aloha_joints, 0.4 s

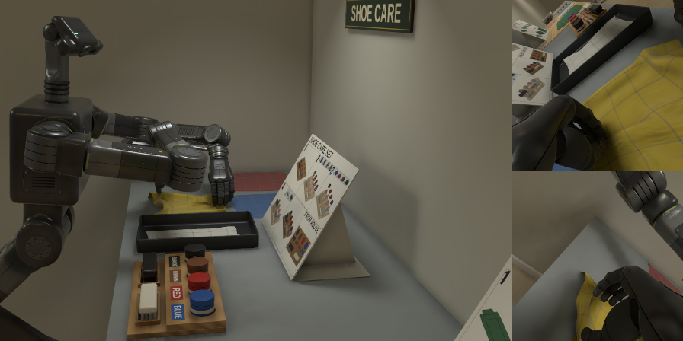R joints 84 0 -86 107 69 -60 18, 280 205 69, 0 3 -100, -1 100 3, 48, tips 15 15 124, 21 79 126, 4 78 125, -13 79 122, -28 81 110. L joints 68 53 -66 96 105 -69 -57, 461 195 14, 0 -2 -100, 0 100 -2, 0, tips 16 -43 121, 20 -56 124, 4 -59 124, -12 -57 122, -28 -59 109. Torso joints 237. Base. Camera 328 -1640 602, 14 96 -25, 99 -14 0
[1.178, 0.932, -1.160, 1.668, 1.835, -1.207, -0.990, 0.00, 0.016, -0.043, 0.121, 0.020, -0.056, 0.124, 0.004, -0.059, 0.124, -0.012, -0.057, 0.122, -0.028, -0.059, 0.109, 1.462, -0.002, -1.505, 1.863, 1.199, -1.039, 0.314, 0.50, 0.015, 0.015, 0.124, 0.021, 0.079, 0.126, 0.004, 0.078, 0.125, -0.013, 0.079, 0.122, -0.028, 0.081, 0.110, 0.237, 0.000, 0.000, 0.000]

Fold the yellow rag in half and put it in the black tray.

[1.178, 0.932, -1.160, 1.666, 1.836, -1.208, -0.991, 0.10, 0.015, -0.035, 0.124, 0.021, -0.059, 0.126, 0.004, -0.059, 0.124, -0.012, -0.057, 0.122, -0.028, -0.059, 0.109, 1.462, -0.003, -1.505, 1.862, 1.199, -1.039, 0.313, 0.50, 0.015, 0.016, 0.124, 0.021, 0.078, 0.126, 0.004, 0.078, 0.125, -0.013, 0.078, 0.122, -0.028, 0.081, 0.109, 0.237, 0.000, 0.000, 0.000]
